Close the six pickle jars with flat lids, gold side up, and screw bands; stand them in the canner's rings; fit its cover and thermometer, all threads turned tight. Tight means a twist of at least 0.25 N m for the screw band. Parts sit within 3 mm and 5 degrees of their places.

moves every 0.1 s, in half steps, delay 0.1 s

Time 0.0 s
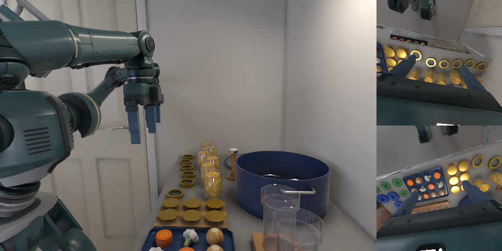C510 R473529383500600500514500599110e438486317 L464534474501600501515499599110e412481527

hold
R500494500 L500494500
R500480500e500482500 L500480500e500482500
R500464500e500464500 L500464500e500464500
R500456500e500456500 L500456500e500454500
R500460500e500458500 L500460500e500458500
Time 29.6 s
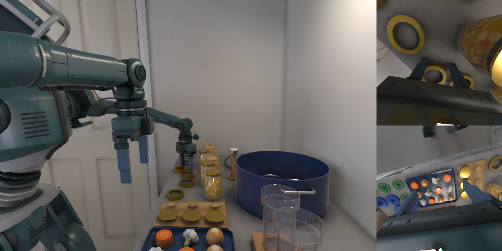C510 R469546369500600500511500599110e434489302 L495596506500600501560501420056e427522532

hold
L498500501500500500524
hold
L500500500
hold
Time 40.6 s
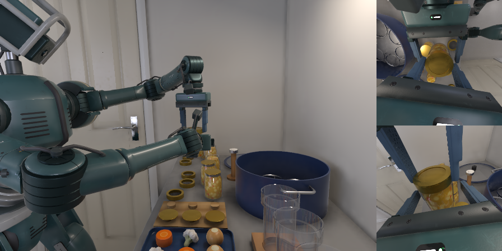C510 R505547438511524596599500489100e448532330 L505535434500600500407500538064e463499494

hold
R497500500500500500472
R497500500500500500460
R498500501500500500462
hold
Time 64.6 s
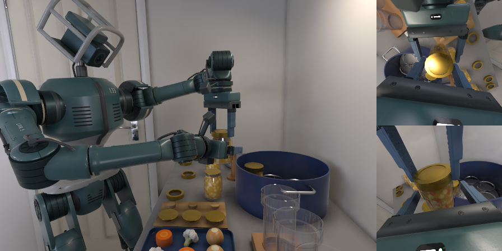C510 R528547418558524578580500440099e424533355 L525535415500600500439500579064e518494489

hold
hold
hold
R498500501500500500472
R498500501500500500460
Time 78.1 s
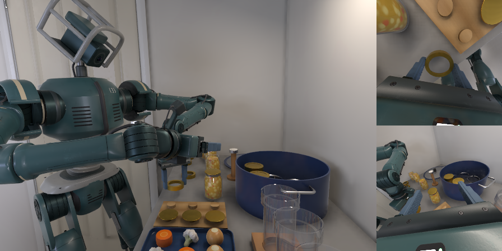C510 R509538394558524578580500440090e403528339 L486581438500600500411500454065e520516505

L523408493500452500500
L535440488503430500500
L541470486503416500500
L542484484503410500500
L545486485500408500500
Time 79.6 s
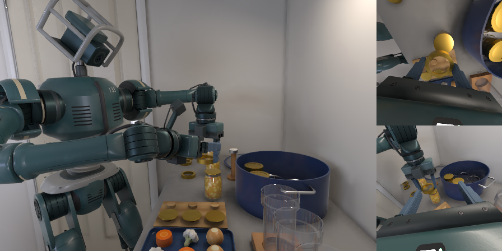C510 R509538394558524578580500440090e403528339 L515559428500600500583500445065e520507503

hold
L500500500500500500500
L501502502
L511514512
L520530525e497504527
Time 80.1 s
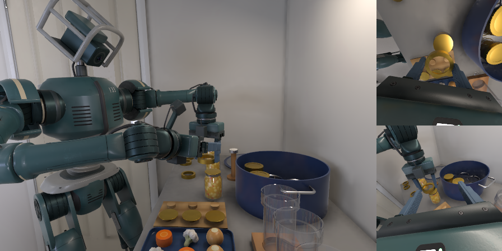C510 R509538394558524578580500440090e403528339 L516560429500600500584500445065e520507504

L523546533498500501500
L525552531
L516548521
L505540509
L500530500
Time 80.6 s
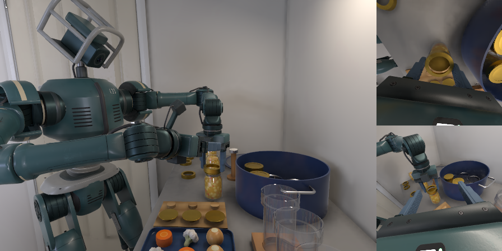C510 R509538394558524578580500440090e403528339 L520572435500600500584500445065e519511511

L499524498
L499514498
hold
hold
L498512501501516502500
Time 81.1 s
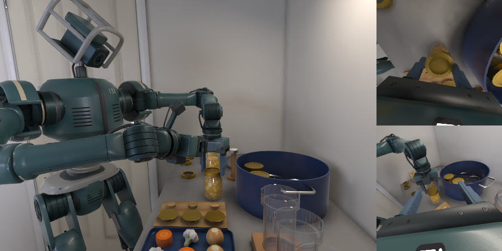C510 R509538394558524578580500440090e403528339 L520574435500600499584499445065e519512510

L498514501500536500500
L498514501500556500500
L498514501500574500500
L498514501500592500500
L498514501500604500500e500500497
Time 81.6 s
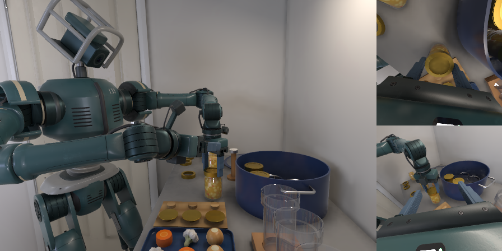C510 R509538394558524578580500440090e403528339 L520574435500600499542499409065e519512511

L498514501500610500500e500498497
L498514501500612500500e500500497
L498514501500612500500
L498514501498612501500
L498514501498614501500
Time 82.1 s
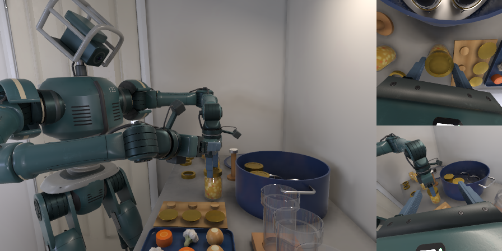C510 R509538394558524578580500440090e403528339 L520574435500600500446500416065e519512510

L498512501498614501500e500500500
L498512501500612500500e501494502
L500512500500612500500
L500512500498612501500
L498512501498612501500
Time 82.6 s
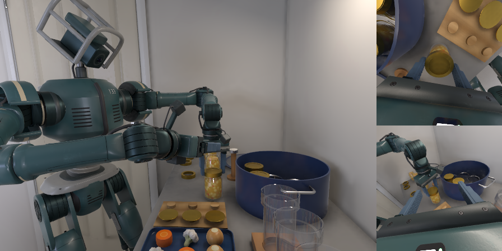C510 R509537394558524578580500440090e403528339 L520574435501600500400501502064e519511510

L498512501500612500500
L498512501500612500500e500500497
L498512501500612500500e500498497
L498512501500614500500e502496499
L498512501500614500500
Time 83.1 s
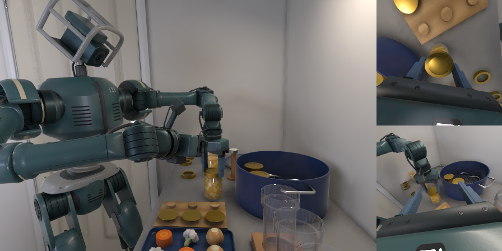C510 R509538394558524578580500440090e403528339 L521575435501600500449500586064e519510510

L498512501500612500500
L498512501498612501500
L498512501498612501500
L498512501498612501500
L498512501500610500500e500500497
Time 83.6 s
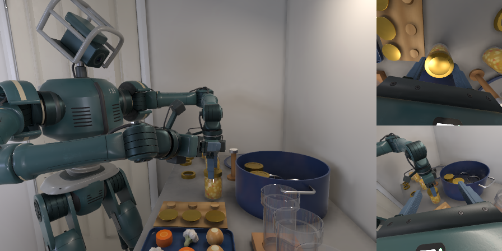C510 R509537394558524578580500440090e403528339 L521575435500600500547500589064e519511510

L498512501500598500500e502494499
L498512501500582500500
L498512501500562500500
L498510501500544500500
L498510501501524502500
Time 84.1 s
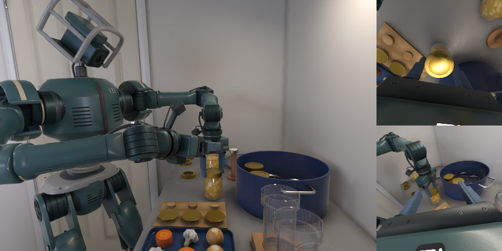C510 R509538394558524578580500440090e403528339 L521575435501600500591499541064e519510510

hold
hold
L500494500501498502500
L500474497501492502500
L502442487498472501500
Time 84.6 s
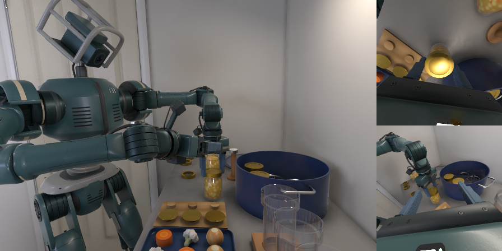C510 R509538394558524578580500440090e403528339 L521573435500600501592500539064e520509510

L506418479500446500500
L508418469500422500500
R503502503500500500510 L510430462500410500500
R512510516 L510438462502404499500e501468462
R526520536 L510438462502402499500e500466463
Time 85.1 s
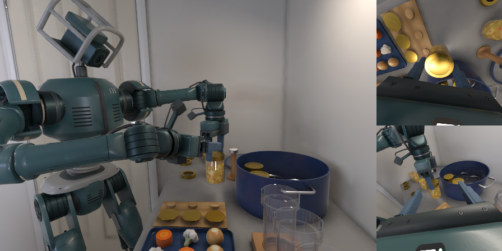C510 R510538395558524578580500440099e404528340 L522554427500600500545500589064e520502503

R546528558 L511438464500400500500e497464463
R557532575 L511438464500402500500e495468464
R556528576 L511440464500404500500e494468463
R548522567 L509442465500410500500e492468464
R539516554 L506454473500428500500e492472470
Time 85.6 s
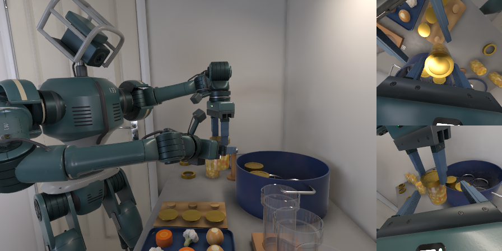C510 R523545413558524578580500440100e419532351 L525539418500600500460500592064e519493492

R531514542 L504468480500448500500
R518508524 L502482490500472500500
hold
hold
hold
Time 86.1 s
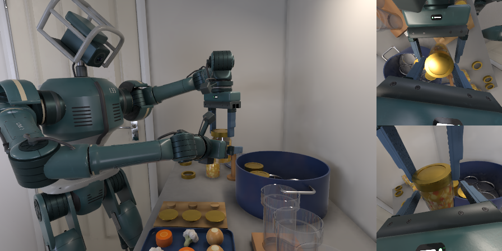C510 R528547418558524578580500440100e424532355 L525534415500600500439500579064e518491489

hold
hold
R498500501500500500472
R498500501500500500460
R498500501500500500460
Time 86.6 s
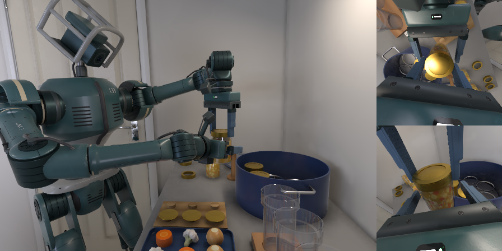C510 R528547419558524578580500440100e423532355 L525535415500600500439500579064e518491489

R497500500500500500460
hold
R500500500500500500460
R500500500500500500467
hold
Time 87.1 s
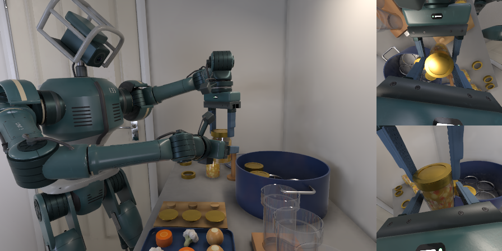C510 R528547419558524578580500440070e423532355 L525535415500600500439500579064e518491489

hold
hold
hold
hold
hold
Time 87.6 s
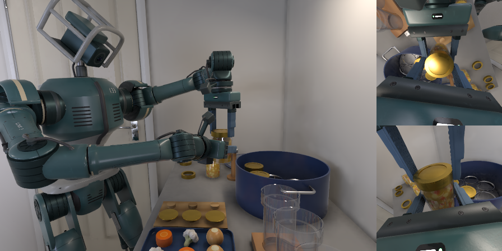C510 R527547419558524578580500440065e423532355 L525535415500600500439500579064e518491489

L498498501500518500500
L498498501500542500500
L500500500500568500500
L500500500500586500500
L498500501500594500500
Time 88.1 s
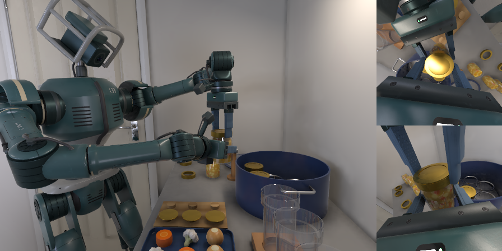C510 R527547418558524578580500440065e423532355 L525535415500600500480500598064e518492489

L498500501499594498500
L498500501499580498500
R500498500 L500500500502564499500e499496498
L500500500502548499500
L497500500500538500500
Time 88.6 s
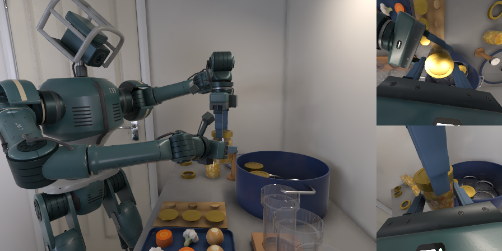C510 R528548418560524576578500438065e423532354 L526535415500600500542500591066e518493489

L498500501500526500500
R497496503500494500500
hold
hold
R498496501500496500525
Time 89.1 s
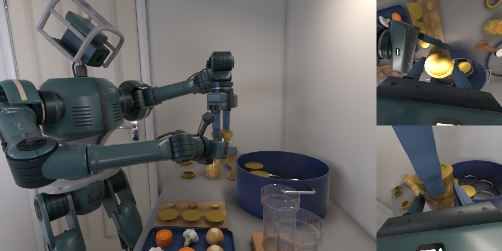C510 R528548418559524577579500439065e423532355 L525535415500600500551500586065e518493489

hold
R498498501
L499496498
hold
hold
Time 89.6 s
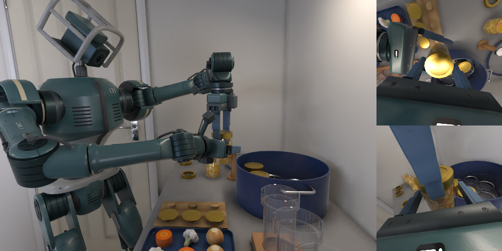C510 R528547419558524578580500440090e423532355 L525535415500600500553500585065e518494489

R492498491 L507496505500494500500
R482494476 L522496513500484500500
R467488457497500500500 L541496525500468500500
R453486440493498498500 L560496538500454500500
R447492443486496499500 L575498546500442500500
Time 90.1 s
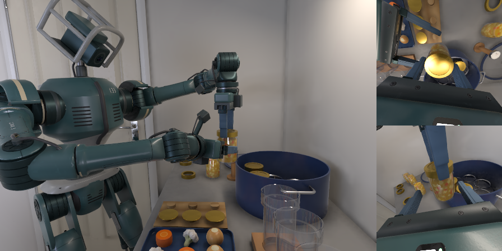C510 R521545410558526577580498440090e417531348 L533535420500600500533500594065e519494493

R453504459476494497500 L583498549500436500500
R462516478468492496482 L586498552502434499500
R470522489462488496500 L587498554502434499500
R465534496449482497500 L586496552500436500500
R456548499434474497500e503422492 L586496552499436498500
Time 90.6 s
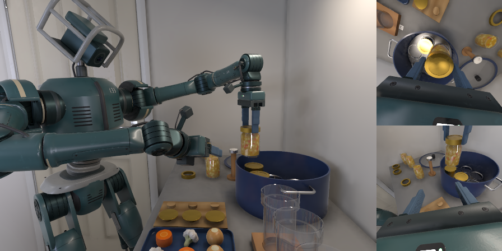C510 R510550404552548571585478452072e411521342 L556535433499600500474500596065e519495498

R449554497424466498500e514414501 L585496551500436497500
R445556495422458502500 L580496549502438499500
R442556495423452506500 L568496541500448500500
R442556492426448512500 L549498529500462500500
R442552492429444517500 L530496516500478497500
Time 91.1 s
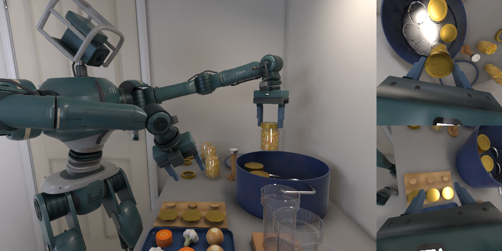C510 R496565402527589538594466511072e417501345 L575535445499600500430500571065e519495494

R440550492435440523500
R445542492446446523500
R458532494459456523500 L499496498500500500500
R472520495475472517500
R487508498488488508500
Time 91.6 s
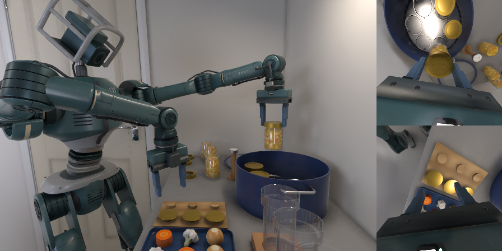C510 R484574401501600501581499559072e427495356 L577535446500600500427500568065e519495493

hold
hold
hold
R501500502 L499514498
L499532498
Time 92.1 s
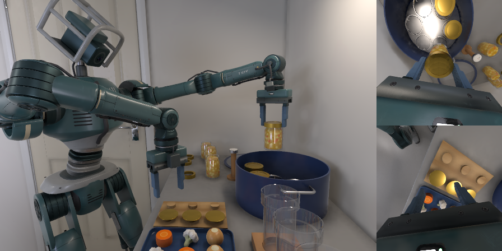C510 R483575400500600499580500560072e428495357 L576536446500600500427500568065e519495493

L497558500
L497574500
L497582500
L498578501
L498566501
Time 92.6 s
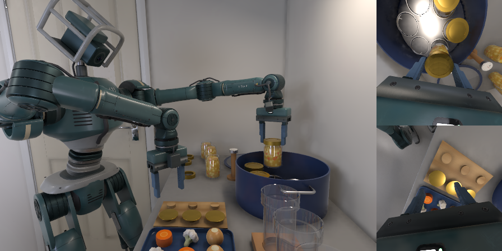C510 R484575400500600500580500560072e428495357 L576556446500600500427500568065e520504496

L497552500
L499540498
L500532500
L500532500
L498532501
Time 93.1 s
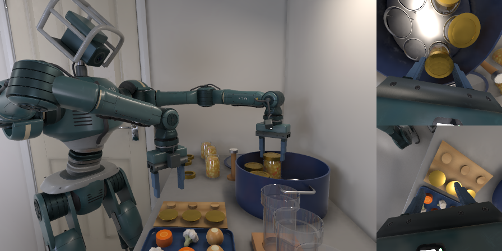C510 R483575400500600500580500560072e428495357 L576568445500600500427500568065e521509496

L498528501
L500520500
L500510500
hold
hold
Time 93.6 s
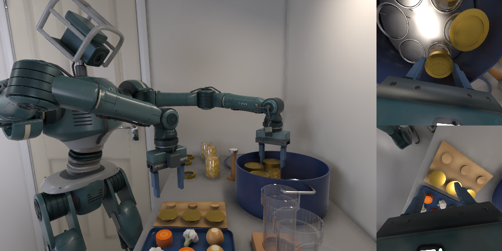C510 R483575400500600500580500560072e428495357 L576572445500600500427500568065e520511496

L500502500
L500502500498500501510
L500502500498500501508
hold
hold
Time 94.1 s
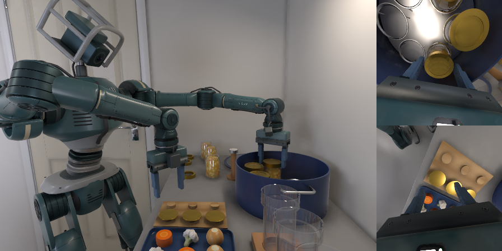C510 R483575400500600500580500560072e428495357 L576572445500600500427500568073e520511496

R500500500500498500500 L498496501
R500500500500490500500 L500482500
R500500500500482500500 L500460500
L499430498
L500410500
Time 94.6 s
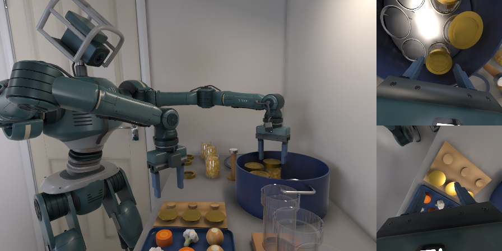C510 R483575400500600500575500566072e428495356 L576564446500600500427500568073e521508497

L502420499e496456495
Re500494503 L502444499e496468495
L500470500
R500500500500498500500
hold
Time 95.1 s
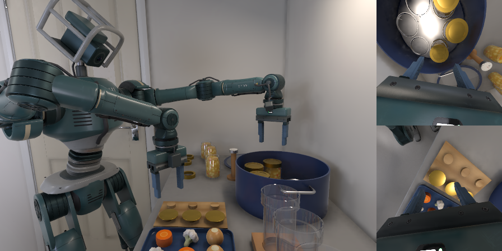C510 R483575400500600500575500567072e428495357 L576551446500600500427500568073e520501496

R500500500
R500502500500502500500
R496518498500508500500
R492538497501512502500
R492560497501512502500
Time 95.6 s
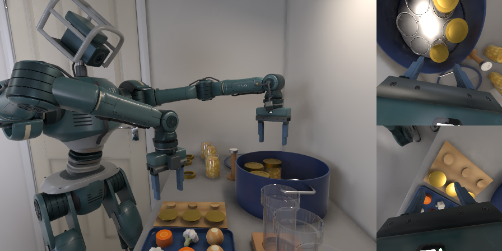C510 R482579400500600500578500563072e428497356 L576551446500600500427500568073e520501496

R495572497500510500500
R497568500
R500550500
R500528500
hold
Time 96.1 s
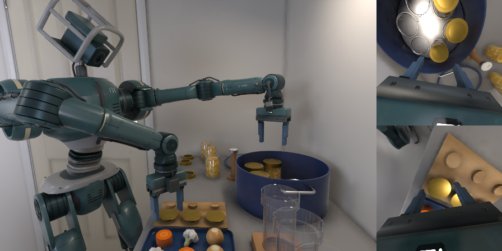C510 R482593400499600500580500560072e430505357 L576551445500600500427500568073e520501496

R500500500
R500498500502500499477
hold
R500500500500500500500
hold
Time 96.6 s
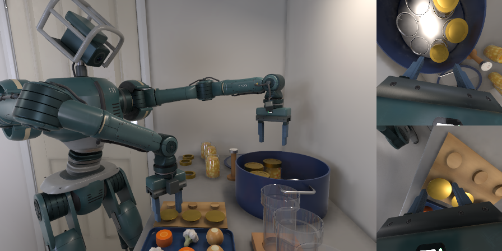C510 R482593400500600501580500560057e430505357 L576551445500600500427500568073e520501496

hold
R500500500
hold
R500500500500500500490
hold
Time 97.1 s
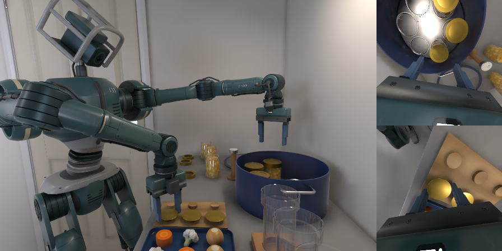C510 R482593400500600500580500560057e430505357 L576551446500600500427500568073e520501496

hold
hold
hold
R500478497 L482498489
R499454490 L462498475
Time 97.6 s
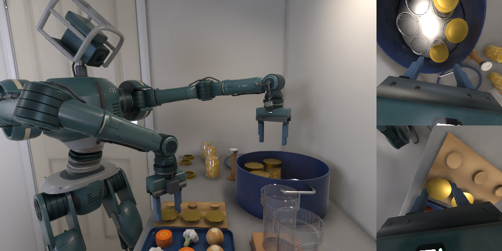C510 R482592400500600500580500560056e429504357 L575551445500600500427500568073e520501496

R500432463 L436494458
R499424432e458452467 L414494445
R499432405 L401492435
R497448388500498500500 L397492434
R497458378 L395492432500500503500
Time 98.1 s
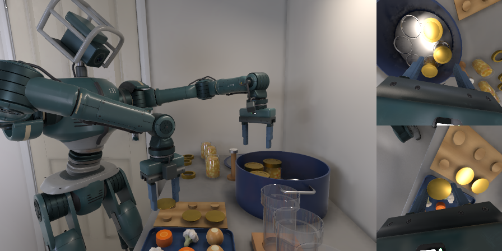C510 R482575381500600501580499560056e418495348 L553549430501600500427501568073e520500498

R498460377 L394494433
R500458378 L395494435e498488462
R498458379 L397492434e496486456
R497460378498498501500 L397492434e494486444
R498460377 L397492434501500502500e490486440
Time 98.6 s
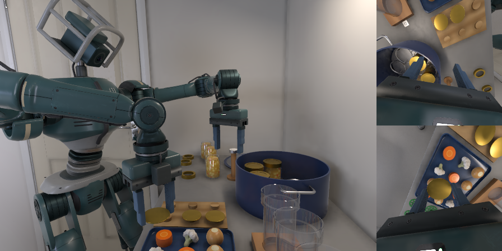C510 R481564348500600501579500561056e408494341 L525547413501600500427501568073e519497488

R500460378 L401492435
R498460379 L408494440
R498460382499498498500 L427494453
R499462389 L451496468
R501472414 L477498486
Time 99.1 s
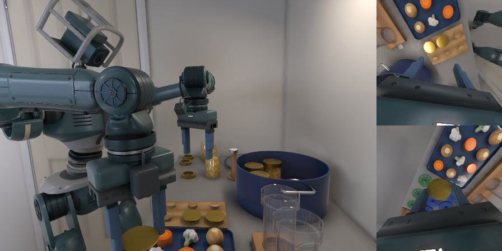C510 R480553316500600501579499562056e410495342 L504546399501600500427500568073e515495473

R502482442
R502490472 L500500500
R501496492
hold
hold
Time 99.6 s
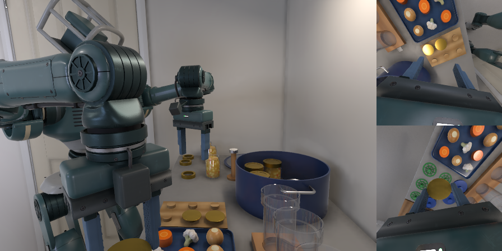C510 R480550308500600500579500562056e415497345 L503546398500600500427500568073e515495473

hold
hold
R500500500 B500500501
B500499506
B499498512
